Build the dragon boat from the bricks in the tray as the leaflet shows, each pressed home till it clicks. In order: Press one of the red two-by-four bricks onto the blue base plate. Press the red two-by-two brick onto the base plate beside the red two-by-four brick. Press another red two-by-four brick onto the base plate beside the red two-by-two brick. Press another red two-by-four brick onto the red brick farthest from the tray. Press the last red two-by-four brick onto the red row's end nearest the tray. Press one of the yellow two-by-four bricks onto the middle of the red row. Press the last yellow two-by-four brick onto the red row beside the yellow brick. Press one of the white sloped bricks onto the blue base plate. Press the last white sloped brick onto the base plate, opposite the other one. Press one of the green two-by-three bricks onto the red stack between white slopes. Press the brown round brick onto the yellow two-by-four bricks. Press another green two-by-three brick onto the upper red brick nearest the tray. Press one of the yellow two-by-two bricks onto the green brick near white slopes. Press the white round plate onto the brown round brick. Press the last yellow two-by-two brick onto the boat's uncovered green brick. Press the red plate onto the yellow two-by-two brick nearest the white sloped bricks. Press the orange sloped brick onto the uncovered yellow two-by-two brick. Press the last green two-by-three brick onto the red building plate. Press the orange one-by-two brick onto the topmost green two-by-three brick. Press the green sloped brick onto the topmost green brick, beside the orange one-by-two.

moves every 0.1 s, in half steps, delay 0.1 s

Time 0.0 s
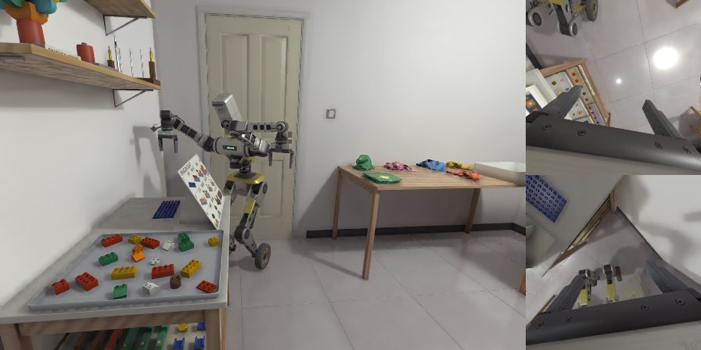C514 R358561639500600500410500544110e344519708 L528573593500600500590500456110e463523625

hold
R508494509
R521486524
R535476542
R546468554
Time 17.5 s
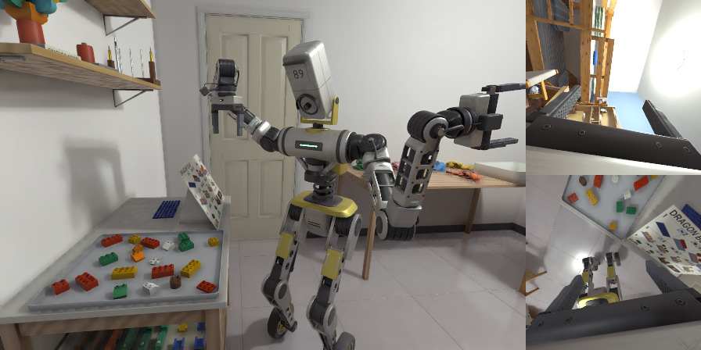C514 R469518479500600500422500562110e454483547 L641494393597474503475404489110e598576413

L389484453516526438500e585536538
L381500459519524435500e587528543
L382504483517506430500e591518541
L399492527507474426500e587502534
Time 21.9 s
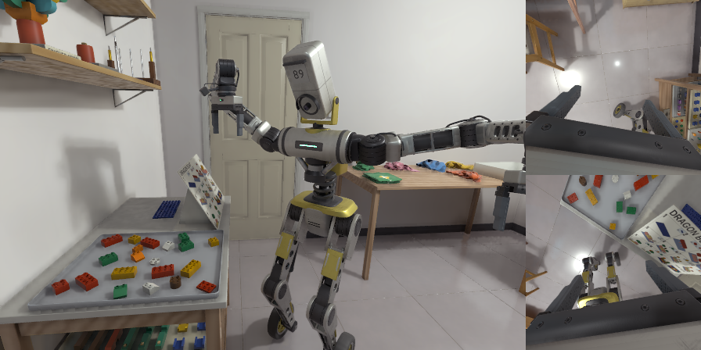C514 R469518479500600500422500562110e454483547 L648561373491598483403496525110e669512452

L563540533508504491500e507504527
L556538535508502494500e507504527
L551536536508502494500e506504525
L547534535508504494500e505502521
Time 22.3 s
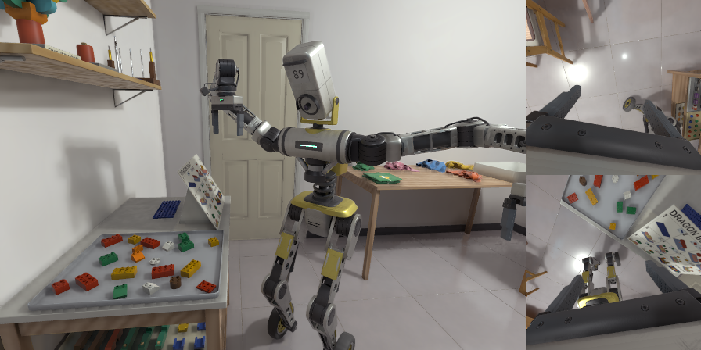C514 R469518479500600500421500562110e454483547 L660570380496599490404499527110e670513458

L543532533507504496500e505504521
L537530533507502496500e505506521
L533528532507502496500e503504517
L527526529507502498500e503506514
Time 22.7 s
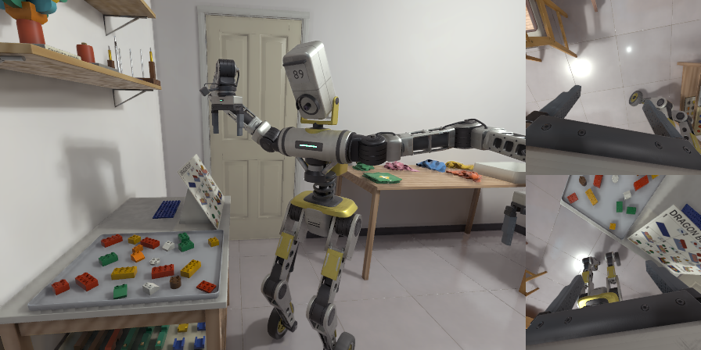C514 R469518479500600500421500562110e454483547 L669577388499600495405501530110e671514462

L524522527506502500500e503506514
L522518524504502499500e502502513
L517514520504502499500e502502510
L513512515
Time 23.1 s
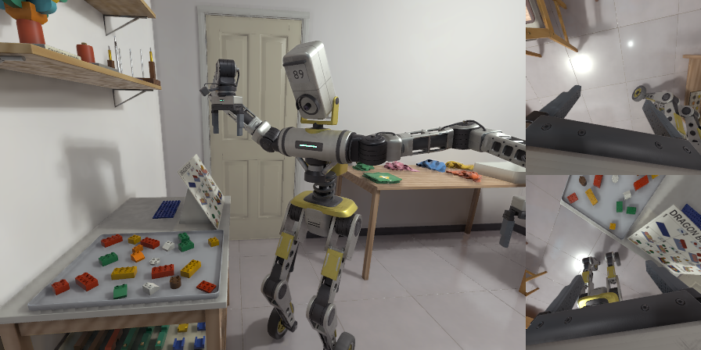C514 R469518479500600500421500562110e454483547 L673581393500600499405500531110e672515465

L511510511501500499500
L506508508501500499500
L501504504
hold
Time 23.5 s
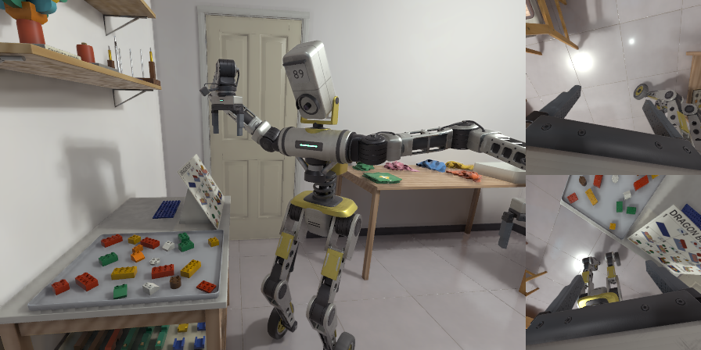C514 R469518479500600500421500562110e454483547 L675582395500600500405500531110e672515466

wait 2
B500500498
B502500492
B503500483
B505500474
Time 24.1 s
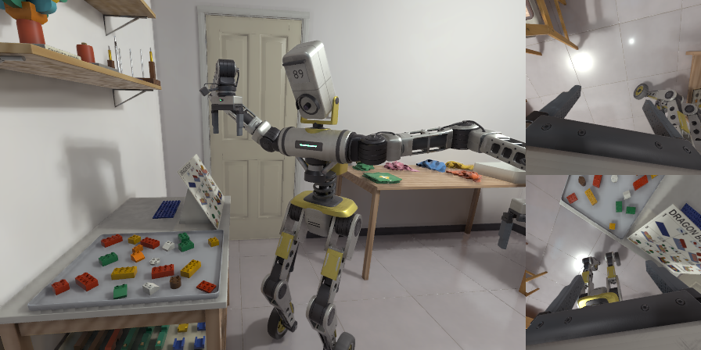C514 R469518481500600500422500563110e454483549 L673582393500600500406500533110e670515463

R499500501 L499498499 B506500467
B507500460
L498500499 B508499452
B510499446
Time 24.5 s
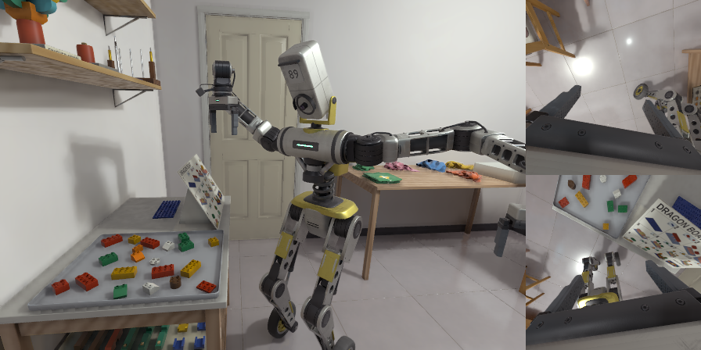C514 R464518489500600500430500571110e457483560 L657582379500600500410500543110e661515448

B511499440
L498500499 B512500435
B513500430
R499500502 B514499426
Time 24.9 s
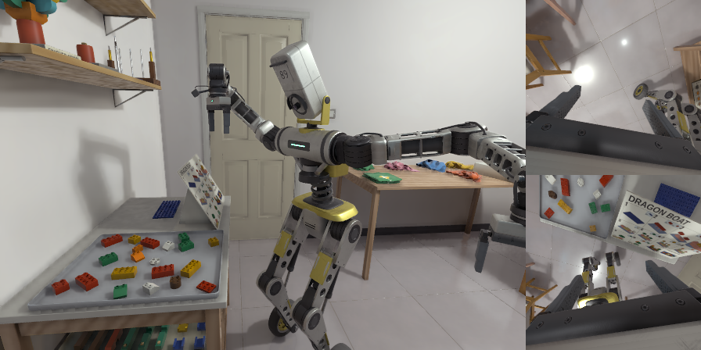C514 R457518504500600500444500583110e464483576 L626582360500600500419500559110e643515426

L500500500500502500500 B514499422
B514499419
L500500500 B515499418
B515498417
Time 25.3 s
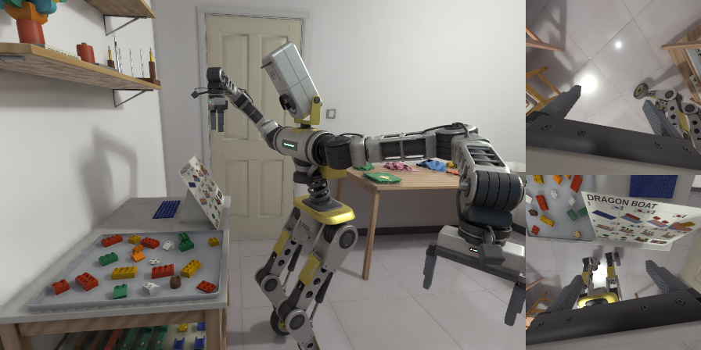C514 R453518526500600500465500594110e477483594 L583582345500600500436500577110e614515405

B515498417
B515499418
B514499419
B514499421
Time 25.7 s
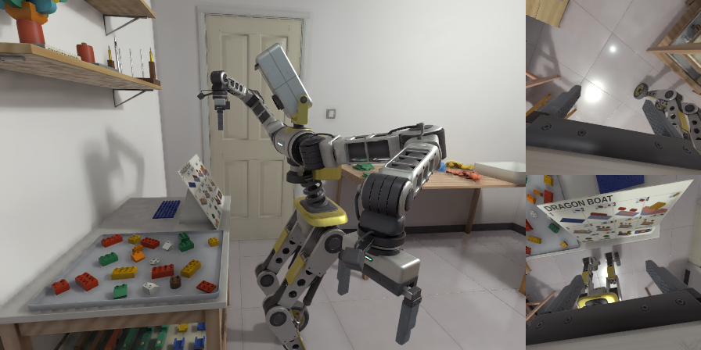C514 R454518548500600500490500599110e494483608 L536582341500600500457500590110e581515391

B514499424
B513499428
B512499433
B511500438
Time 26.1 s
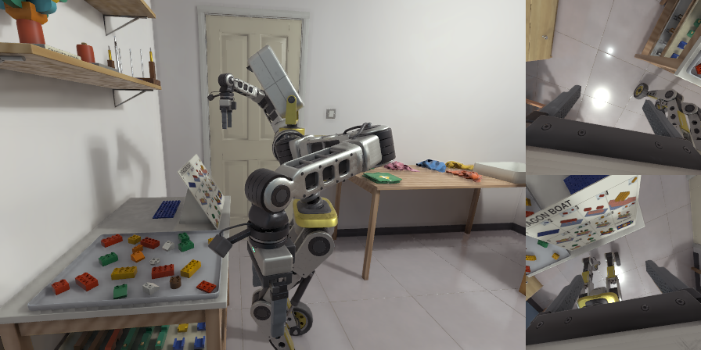C514 R460518568500600500512500599110e512483617 L493582348500600500479500598110e549515387

B510500444
R499500498 L502500499 B509500450
B508499457
B507500464
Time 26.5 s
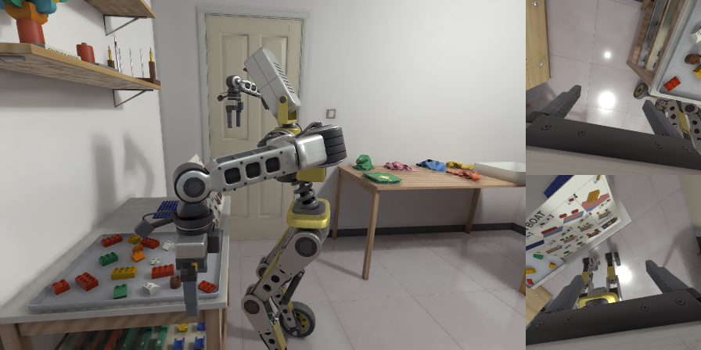C514 R467518580500600500529500596110e526483620 L464582358500600500495500600110e527515387

B505500471
B503500479
L502500499500498500500 B502500488
R499500498 L504500498 B501500494
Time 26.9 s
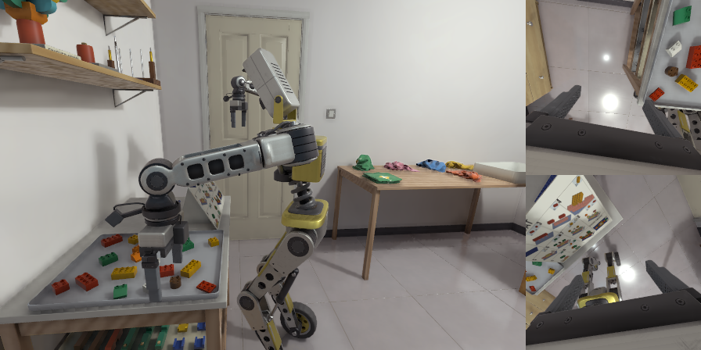C514 R472518587500600500536500593110e532483621 L450582365500600500503500600110e517515389

B500500491
B500500478
R503500501 L498500501 B500500462
R502500503 L497500502 B500500449
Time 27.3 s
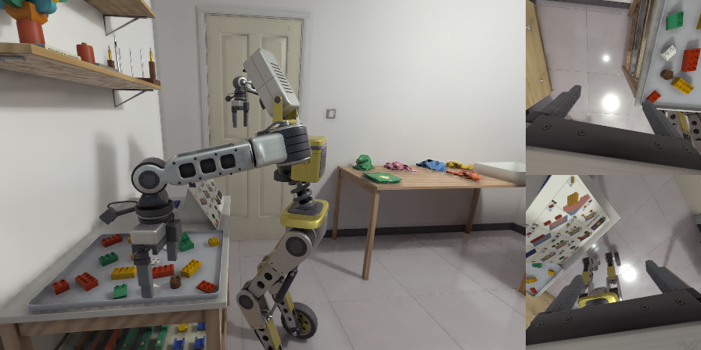C514 R475518589500600500541500591110e539483621 L444582369500600500507500600110e510515390

L498500504 B500500439
B500500432
B500500428
B500500429
